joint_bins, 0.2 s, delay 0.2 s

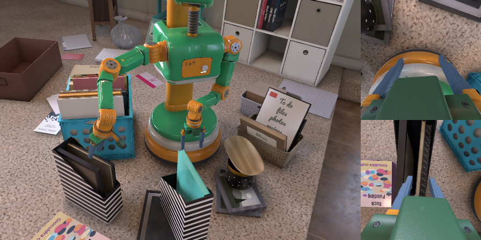R joints 95 64 -122 63 89 -83 138, 304 -469 322, -29 -27 -92, -67 74 -1, 38. L joints 8 -7 -55 90 2 -100 56, 226 -31 183, 0 0 -100, 0 -100 0, 80. Torso joints 252. Camera 1236 -441 1159, -76 26 -60, 29 95 4

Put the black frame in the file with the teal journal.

132 139 132 132 120 140 125 121 128 128 128 128 128 128 128 255 128
